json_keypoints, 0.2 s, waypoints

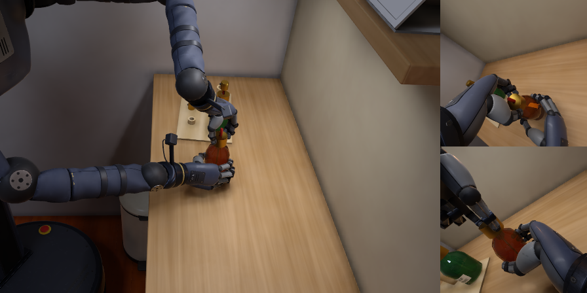R 592 244 61, -1 94 -34, 100 1 0, 59, tips 16 10 124, 21 83 125, 4 84 125, -12 84 121, -28 80 110. L 592 242 149, 0 0 -100, -42 -91 0, 31, tips 16 -23 124, 24 -70 125, 6 -69 126, -10 -41 57, -21 -40 52. Base. Camera 843 -598 865, -21 73 -65, 92 37 11
{"right": {"points": [593.1, 131.6, 101.8, 552.4, 243.8, 60.6, 631.1, 244.8, 60.6], "thumb": [15.7, 9.6, 124.4], "index": [21.2, 82.5, 125.4], "middle": [3.5, 84.1, 125.0], "ring": [-12.1, 84.0, 121.1], "little": [-27.7, 79.5, 109.6]}, "left": {"points": [592.5, 242.0, 269.2, 581.6, 218.8, 149.2, 603.2, 265.0, 149.2], "thumb": [16.1, -23.3, 124.3], "index": [24.3, -69.5, 125.4], "middle": [6.0, -69.2, 125.6], "ring": [-9.6, -41.2, 57.4], "little": [-21.4, -40.3, 51.9]}, "base": [0.0, 0.0, 0.000]}

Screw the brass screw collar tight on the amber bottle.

{"right": {"points": [593.1, 131.7, 101.6, 559.8, 244.0, 60.4, 623.6, 244.8, 60.3], "thumb": [16.8, 48.1, 116.3], "index": [20.0, 61.9, 122.2], "middle": [4.5, 70.7, 122.3], "ring": [-12.2, 78.7, 120.7], "little": [-27.6, 79.4, 109.6]}, "left": {"points": [592.1, 242.0, 268.7, 577.3, 231.1, 148.8, 606.6, 252.8, 148.7], "thumb": [17.0, -41.4, 119.4], "index": [22.9, -59.4, 123.1], "middle": [5.9, -59.3, 122.4], "ring": [-10.6, -42.1, 56.6], "little": [-21.1, -40.3, 51.8]}}
